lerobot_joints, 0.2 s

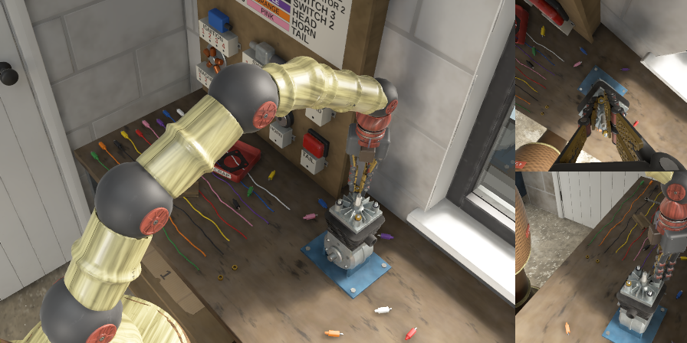R joints 30 35 23 65 1 56 140, 651 -357 259, 1 0 -100, 17 -99 0, 12. Torso joints 334. Base. Camera -320 -410 1306, 65 21 -73, 32 -95 2
{"j1.pos": 30.1, "j2.pos": 35.1, "j3.pos": 22.7, "j4.pos": 65.4, "j5.pos": 0.5, "j6.pos": 56.3, "j7.pos": 140.1, "grip.pos": 9, "t1.pos": 334.1, "forward.pos": 0.0, "left.pos": 0.0, "turn_left.pos": 0.0}

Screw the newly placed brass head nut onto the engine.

{"j1.pos": 30.0, "j2.pos": 35.0, "j3.pos": 22.7, "j4.pos": 65.5, "j5.pos": 0.4, "j6.pos": 56.2, "j7.pos": 162.5, "grip.pos": 17, "t1.pos": 334.1, "forward.pos": 0.2, "left.pos": 0.0, "turn_left.pos": 0.0}
